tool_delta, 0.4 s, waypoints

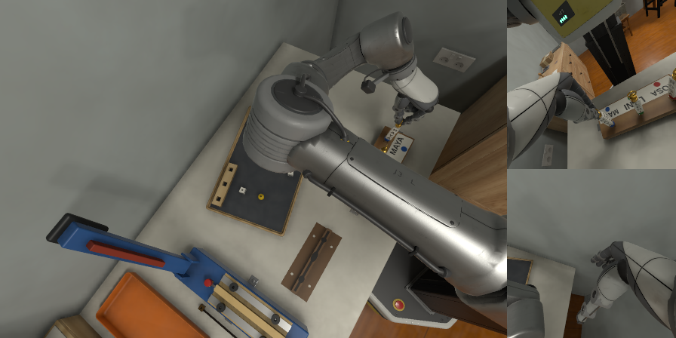R 187 317 533, 0 100 0, -64 0 77, 104, tips 9 -10 133, 25 112 135, 7 113 135, -11 113 131. L 298 628 347, 1 100 -1, -88 2 48, 0, tips 18 -46 135, 18 -58 136, 7 -47 74, -11 -45 66. Camera 778, -12 93 34, 99 13 0

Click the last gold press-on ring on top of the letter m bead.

R500500500500500500500i500500500 L500501515500499500500t501494498i501506498m500500500r500500501
